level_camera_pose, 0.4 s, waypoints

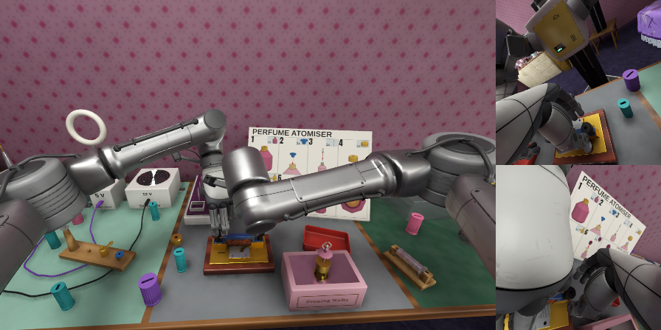R 34 393 451, 0 100 0, 48 0 87, 43, tips 14 21 134, 25 80 136, 6 80 135, -11 43 71. L -80 393 446, 0 100 0, -36 0 93, 33, tips 15 -26 134, 25 -76 135, 7 -75 135, -11 -43 72. Base. Camera 1301, 0 45 90, 100 0 0
R508598363500600500548500587043t500500500i500500500m500500500r500500500 L480598361500600500464500593033t500500500i500500500m500500500r500500500 B500500500

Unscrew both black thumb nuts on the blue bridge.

R508603363500600500548500588034t501505500i500495500m500495501 L480602362500600500464500593034r501500500
